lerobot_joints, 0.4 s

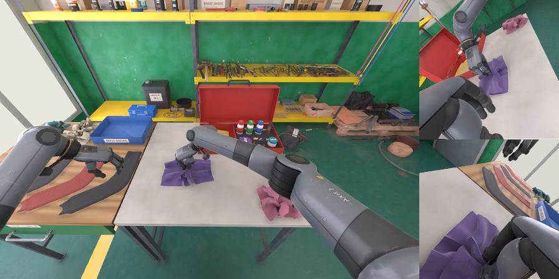R joints 67 12 -67 53 96 -54 -51, 604 117 855, 0 0 -100, -3 100 0, 1, tips 16 31 123, 24 49 125, 6 49 125, -14 43 57. L joints 3 56 10 109 88 -86 -46, 489 376 974, 0 0 -100, -47 88 0, 34, tips 17 -21 124, 26 -72 125, 6 -72 125, -13 -40 66. Torso joints 699. Base. Head 0 42. Camera 134 0 1461, 74 0 -67, 0 -100 0
{"right_j1.pos": 67.0, "right_j2.pos": 12.0, "right_j3.pos": -66.9, "right_j4.pos": 53.3, "right_j5.pos": 95.7, "right_j6.pos": -54.3, "right_j7.pos": -51.0, "right_grip.pos": 1, "right_thumb_x.pos": 15.8, "right_thumb_y.pos": 31.4, "right_thumb_z.pos": 123.4, "right_index_x.pos": 23.7, "right_index_y.pos": 49.2, "right_index_z.pos": 124.5, "right_middle_x.pos": 5.6, "right_middle_y.pos": 49.1, "right_middle_z.pos": 124.9, "right_ring_x.pos": -13.5, "right_ring_y.pos": 42.5, "right_ring_z.pos": 56.6, "left_j1.pos": 2.9, "left_j2.pos": 56.3, "left_j3.pos": 9.6, "left_j4.pos": 108.9, "left_j5.pos": 87.7, "left_j6.pos": -85.6, "left_j7.pos": -46.0, "left_grip.pos": 36, "left_thumb_x.pos": 17.1, "left_thumb_y.pos": -21.2, "left_thumb_z.pos": 123.6, "left_index_x.pos": 25.8, "left_index_y.pos": -71.8, "left_index_z.pos": 125.0, "left_middle_x.pos": 5.6, "left_middle_y.pos": -72.2, "left_middle_z.pos": 124.7, "left_ring_x.pos": -13.1, "left_ring_y.pos": -40.5, "left_ring_z.pos": 66.4, "t1.pos": 699.2, "forward.pos": 0.0, "left.pos": 0.0, "turn_left.pos": 0.0, "pan.pos": 0.1, "tilt.pos": 42.1}

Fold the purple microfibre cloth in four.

{"right_j1.pos": 68.6, "right_j2.pos": 16.5, "right_j3.pos": -67.2, "right_j4.pos": 61.1, "right_j5.pos": 94.9, "right_j6.pos": -55.0, "right_j7.pos": -44.7, "right_grip.pos": 0, "right_thumb_x.pos": 21.8, "right_thumb_y.pos": 70.1, "right_thumb_z.pos": 106.5, "right_index_x.pos": 21.6, "right_index_y.pos": 29.8, "right_index_z.pos": 115.4, "right_middle_x.pos": 5.6, "right_middle_y.pos": 31.2, "right_middle_z.pos": 113.8, "right_ring_x.pos": -13.4, "right_ring_y.pos": 42.4, "right_ring_z.pos": 56.0, "left_j1.pos": 2.9, "left_j2.pos": 56.4, "left_j3.pos": 9.6, "left_j4.pos": 108.9, "left_j5.pos": 87.7, "left_j6.pos": -85.7, "left_j7.pos": -46.0, "left_grip.pos": 36, "left_thumb_x.pos": 17.0, "left_thumb_y.pos": -21.2, "left_thumb_z.pos": 123.5, "left_index_x.pos": 25.7, "left_index_y.pos": -71.8, "left_index_z.pos": 125.0, "left_middle_x.pos": 5.6, "left_middle_y.pos": -72.6, "left_middle_z.pos": 124.5, "left_ring_x.pos": -13.3, "left_ring_y.pos": -40.1, "left_ring_z.pos": 66.4, "t1.pos": 698.9, "forward.pos": -0.1, "left.pos": 0.0, "turn_left.pos": 0.0, "pan.pos": 0.0, "tilt.pos": 42.0}
